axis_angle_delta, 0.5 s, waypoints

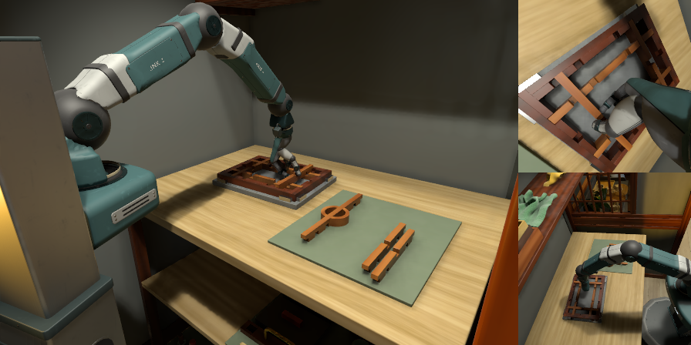R 630 -230 49, 1 -63 -78, 22 76 -61, 10, tips 15 29 124, 16 63 125, 7 45 63. Base. Camera -347 -526 452, 86 37 -36, 38 -92 -3

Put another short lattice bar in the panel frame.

position: -0.3 -1.2 -0.1; rotation: -0.92 -0.08 0.39 0.1; gripper: 1.0; thumb: 0.0 0.0 0.0; index: 0.0 0.0 0.0; middle: 0.0 0.0 0.1
base: 0.0 0.0 0.0
